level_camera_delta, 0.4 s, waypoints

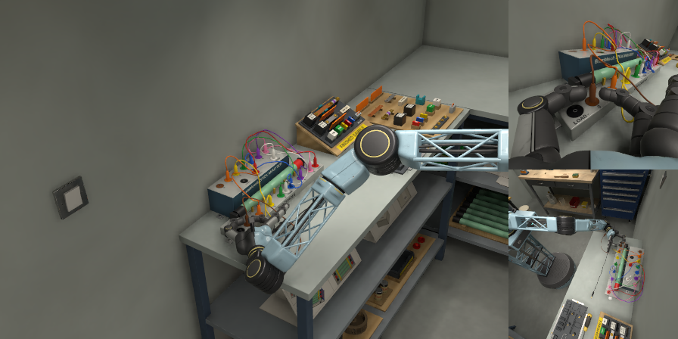R -93 1046 1402, -18 2 98, 98 0 18, 19, tips 0 -23 158, 30 125 157, 0 20 160, -30 125 157. Base. Camera 1099, -4 52 85, 100 7 0

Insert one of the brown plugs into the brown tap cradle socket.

R507469466501500500499t500500500i500499501m500500500r500500500 B500500500
